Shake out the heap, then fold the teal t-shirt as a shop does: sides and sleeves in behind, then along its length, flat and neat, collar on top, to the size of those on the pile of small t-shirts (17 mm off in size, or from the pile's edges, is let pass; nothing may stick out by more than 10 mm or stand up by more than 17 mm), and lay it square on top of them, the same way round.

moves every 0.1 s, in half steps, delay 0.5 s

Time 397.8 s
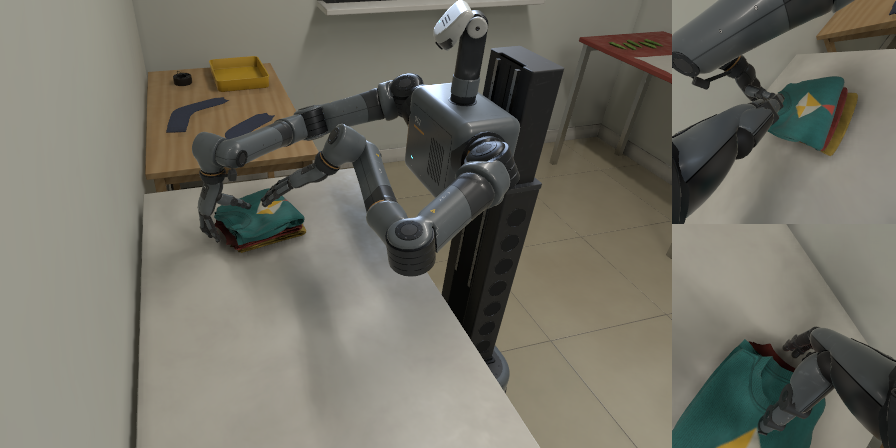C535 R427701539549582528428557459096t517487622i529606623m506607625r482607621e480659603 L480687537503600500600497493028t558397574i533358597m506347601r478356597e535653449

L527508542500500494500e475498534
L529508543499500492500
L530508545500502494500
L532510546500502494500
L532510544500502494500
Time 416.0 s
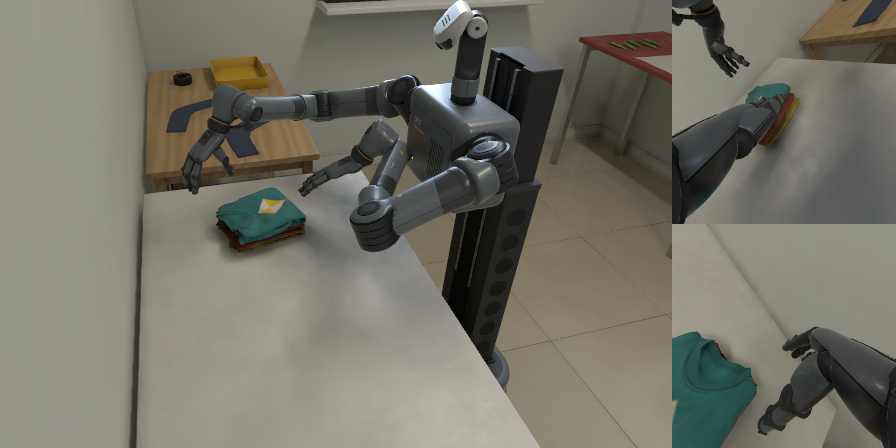C535 R413680559504600501425504434096t517487622i529606623m506607625r482607621e488660636 L501697566499600501600501500028t558397574i533358597m506347601r478356596e520659475

R496500508
hold
hold
hold
hold
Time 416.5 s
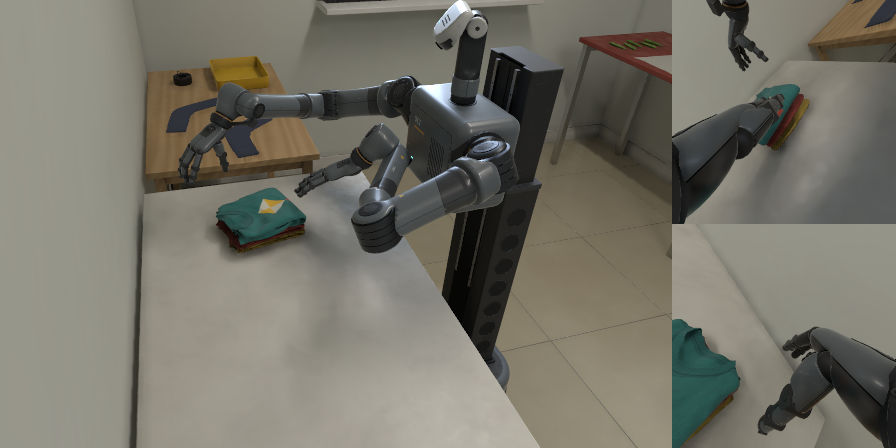C535 R408680567491599491430488429096t517487622i529606623m506607625r482607621e494662644 L498697563493600500600507503028t558397574i533358597m506347601r478356596e521658472

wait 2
Rt504502501i500501500m500501500
Rt529519503i501509496m500507499r500502499
Rt555549493i503524486m500517496r499511496
Rt556577473i504531478m500534486r498520491
Rt523589455m500533483r497531481
Rt490571460m500521487r498523484
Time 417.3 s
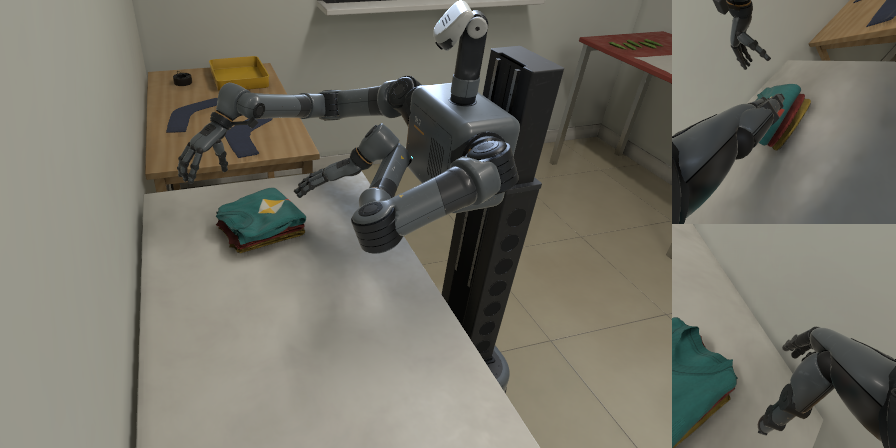C535 R408680568490599490431486429096t517487622i529606623m506607625r482607621e495663645 L498697562493600500600507503028t558397574i533358597m506347601r478356596e521658472

Ri501505494m500510491r499513488
Rt484516492i500502498m500507494
Rt490506497i500502498m500505495r499504495
Rm500503497 L499500498
Rt497502499 L497500499 B499500500
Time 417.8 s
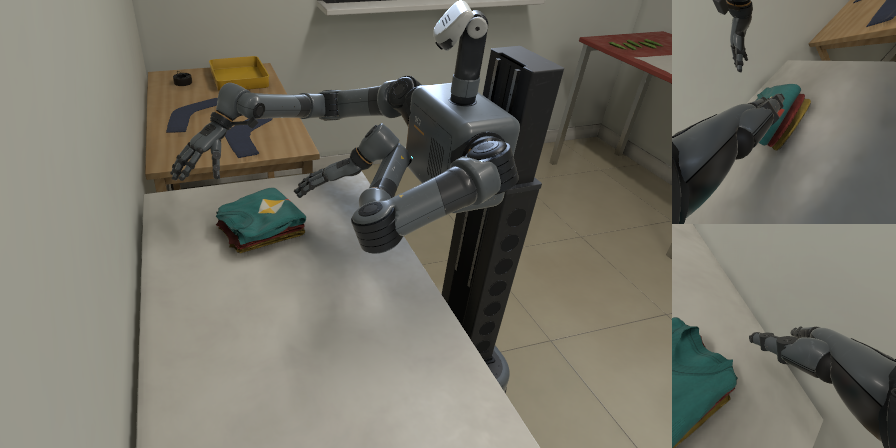C535 R408680568490599490431486429048t582575589i533637604m506643610r479634608e495663645 L498697562493600500600507503028t558397574i533358597m506347601r478356596e521658472

Ri500501499r500501499 L495500497 B498500500
L493498498 B496500500
Ri500501499 L492498496 B495500500
Rt501500500 L491500497 B494500500
Ri500501499 L486500496 B493500500
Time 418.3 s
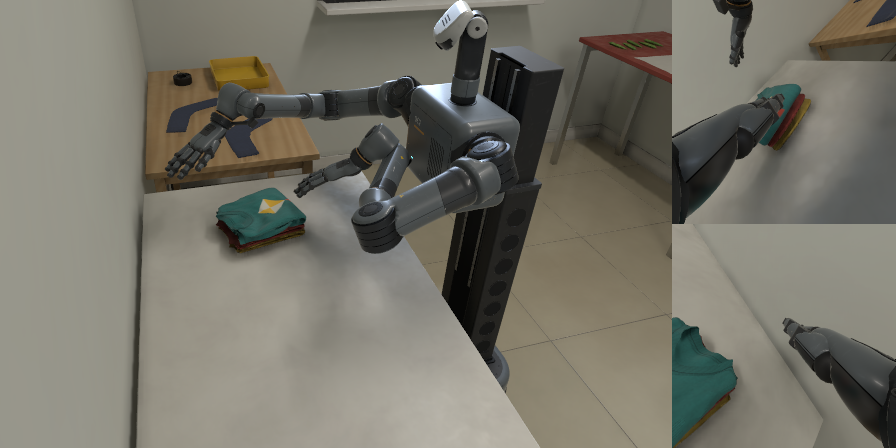C535 R408680568490599490431486429027t558603574i533640601m506652602r478643598e495663645 L498697562493600500600507503028t558397574i533358597m506347601r478356596e521658472

L484500495 B492500500
Ri500501499 L483500493 B491500500
Rt499500500 L483500493e501490491 B490500500
Rt498501500i500501499 L481500494 B489500500
L479498492 B488500500
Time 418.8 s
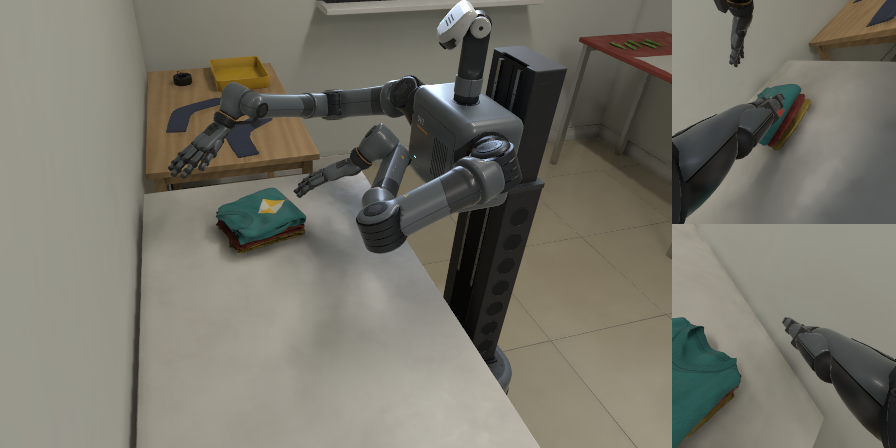C535 R410680569490599490431486429027t560603574i533641599m506653602r478644597e497662646 L498697562493600500600507503028t558397574i533358597m506347601r478356596e523657472

Ri500501499 L476498491 B487500500
Rt500500501 L474500492 B486500500
Rt501500500i500501499 L474500492 B486500500
Rt499500500 L474500492 B486500500
Rt498501500 L472500490 B485500500
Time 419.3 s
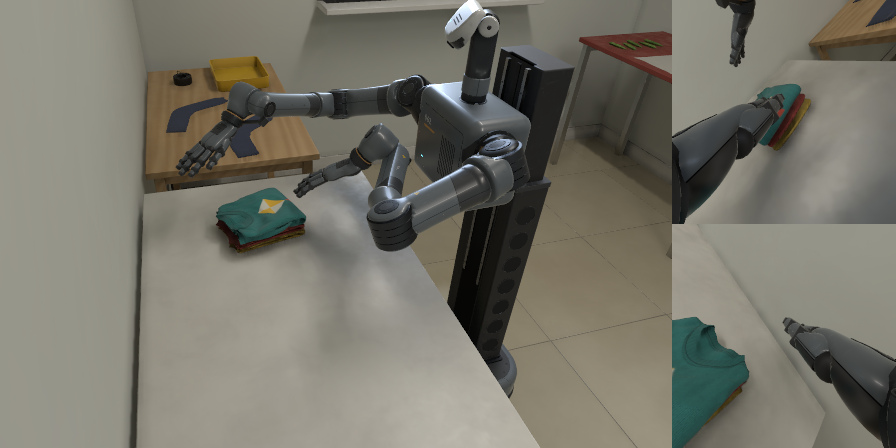C535 R415680570490599490431486429028t559603574i533642598m506653602r478644597e502662648 L498697562493600500600507503028t558397574i533358597m506347601r478356596e528656471

Rt499500500 L469500489 B484500500
L469498489 B484500500
L469498489e500488494 B484500500
L469500489 B483500500
L469500489 B483500500
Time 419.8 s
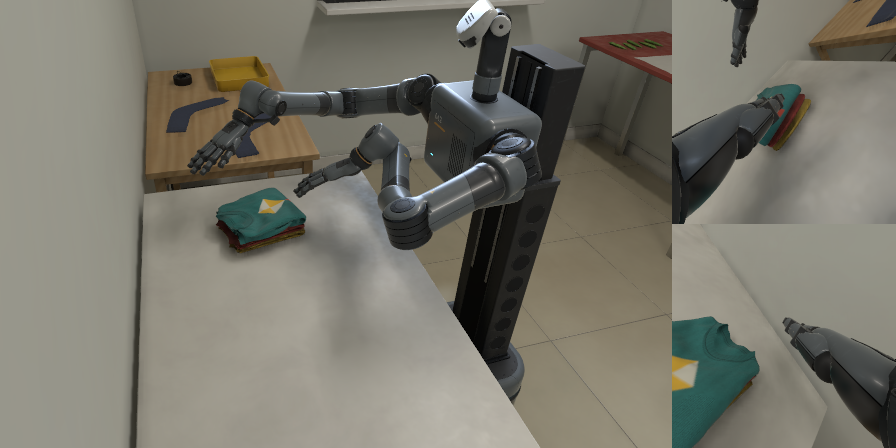C535 R423680573490599490431486429028t558603574i533643597m506653602r478644597e509662650 L498697562493600500600507503028t558397574i533358597m506347601r478356596e536655472

L472498490 B483500500
L469498489 B484500500
L469500489 B484500500
L470500491 B484500500
L472500490 B484500500
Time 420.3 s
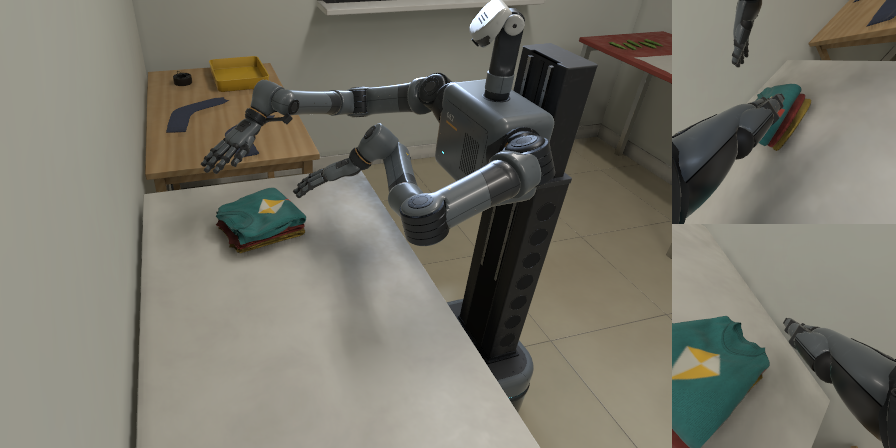C535 R432680576490599490431486429028t558603574i533643597m506653602r478644597e517663653 L498697562494600500600506503028t558397574i533358597m506347601r478356596e545653473

L473498490501500502500 B485500500
L473498490 B485500500
L474500492 B486500500
L474500492e496488501 B487500500
L477500493e498492501 B488500500
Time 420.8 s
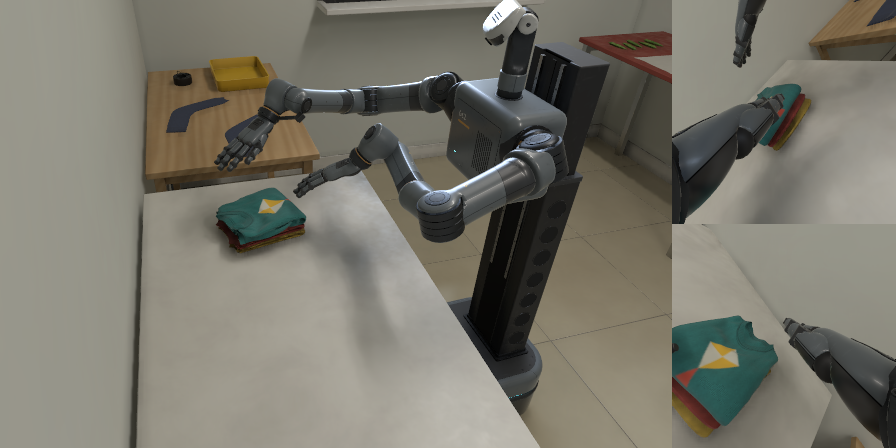C535 R439680578490599490431486429028t558603574i533643597m506653602r478644597e526663656 L498697562494600500600506503028t558397574i533358597m506347601r478356596e554652476

L479500492e499498503 B488500500
L481500494 B489500500
L483500493 B490500500
L483500493 B491500500
L484500495 B492500500
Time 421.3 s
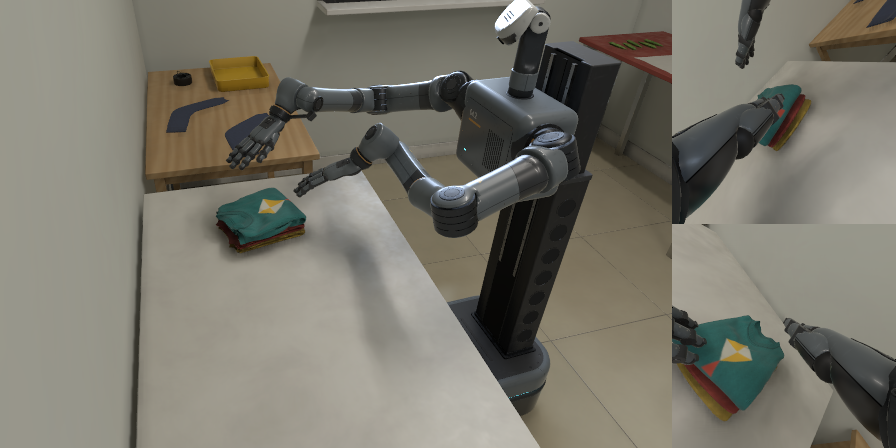C535 R448680581490599490431486429028t558603574i533643597m506653602r478644597e534663658 L498697562493600500600507503028t558397574i533358597m506347601r478356596e561651478

L487500498 B493500500
L491500497 B495500500
L492498496 B496500500
L494500496 B497500500
L497500497
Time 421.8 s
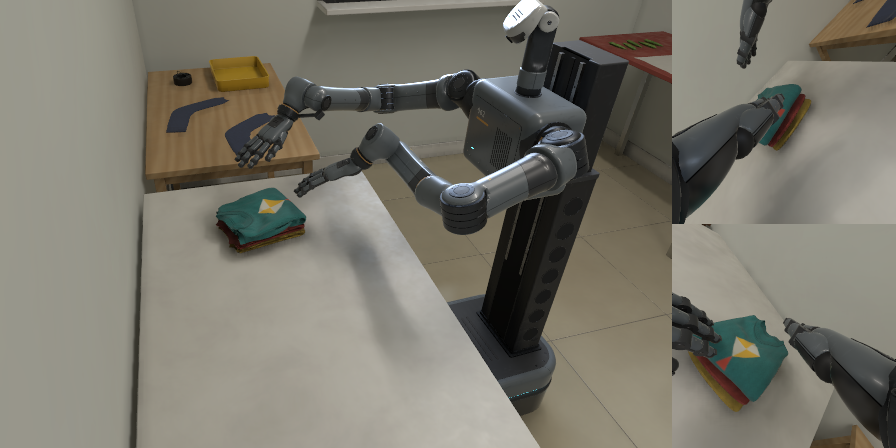C535 R453680583490599490431486429028t558603574i533643597m506653602r478644597e539662660 L498697562493600500600507503028t558397574i533358597m506347601r478356596e567651480

B499500500
L498500501
hold
hold
hold
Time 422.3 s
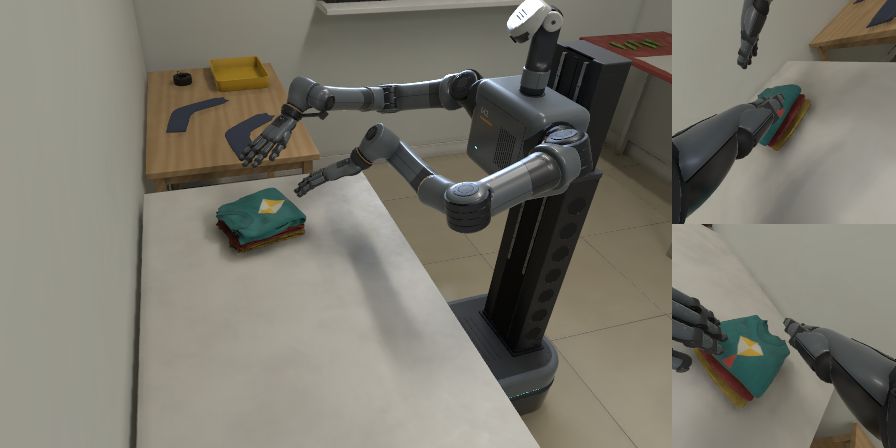C535 R455680584490599490431486429028t558603574i533643597m506653602r478644597e542662661 L498697562493600500600507503028t558397574i533358597m506347601r478356596e569651482

R503504501 L497500499501500502500
R508508504498498501500 L494500496
R512514504497498503500 L489502493499498504500
R515518506495498504500 L487502492499496509500
R517522507495498504500 L485504492499496509500
R518526509496496506500 L482504491499498509500
